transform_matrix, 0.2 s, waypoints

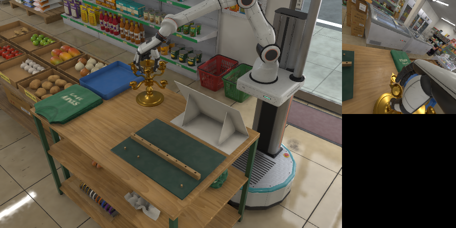R 579 -465 1088, 1 2 -100, 72 -69 0, 53, tips 21 29 177, 34 103 178, 9 104 178, -14 58 88, -31 57 78. Base. Camera 1700 793 2041, -57 -55 -61, -69 73 -1
matrix: 0.692 0.722 0.010 0.579 0.722 -0.692 0.016 -0.465 0.018 -0.004 -1.000 1.088; gripper: 0.053; thumb: 0.021 0.029 0.177; index: 0.034 0.103 0.178; middle: 0.009 0.104 0.178; ring: -0.014 0.058 0.088; little: -0.031 0.057 0.078
base: 0.000 0.000 0.000

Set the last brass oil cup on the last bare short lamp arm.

matrix: 0.692 0.722 0.011 0.579 0.722 -0.692 0.015 -0.465 0.018 -0.003 -1.000 1.118; gripper: 0.054; thumb: 0.022 0.027 0.176; index: 0.034 0.105 0.178; middle: 0.009 0.106 0.178; ring: -0.014 0.058 0.091; little: -0.030 0.056 0.080
